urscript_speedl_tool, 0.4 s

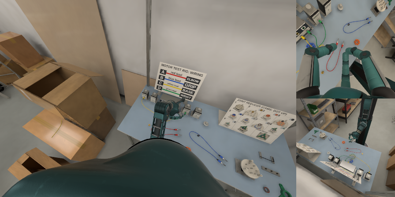R 213 634 314, 55 83 -9, -17 1 -99, 18, tips 0 -35 152, 7 4 152, -7 4 152. Base. Camera 932, 0 80 60, 100 0 0

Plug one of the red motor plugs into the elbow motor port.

speedl(in_tool([0.002, 0.001, 0.003, 0.00, 0.00, 0.00]), a=5)
rq_move(228)
set_thumb([0.000, 0.000, 0.000])
set_index([0.000, 0.000, 0.000])
set_middle([0.000, 0.000, 0.000])
set_base([-0.015, 0.000, 0.024])
